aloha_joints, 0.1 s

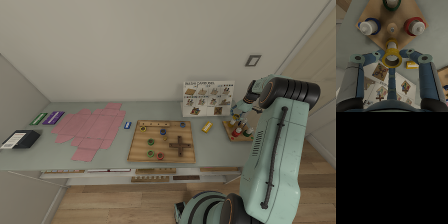R joints 36 51 68 3 57 -136, 507 -373 137, 0 0 -100, -15 99 0, 40, tips 0 -27 146, 24 14 146, -25 14 146. Torso joints 315. Base. Head -8 48. Camera 47 200 766, 67 -9 -74, -13 -99 0
[0.629, 0.895, 1.194, 0.057, 0.992, -2.378, 0.28, 0.000, -0.027, 0.146, 0.024, 0.014, 0.146, -0.025, 0.014, 0.146, 0.315, 0.000, 0.000, 0.000, -0.132, 0.832]

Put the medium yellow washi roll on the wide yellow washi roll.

[0.627, 0.900, 1.198, 0.056, 0.981, -2.376, 0.18, 0.000, -0.015, 0.142, 0.011, 0.004, 0.140, -0.010, 0.006, 0.140, 0.315, 0.000, 0.000, 0.000, -0.132, 0.832]
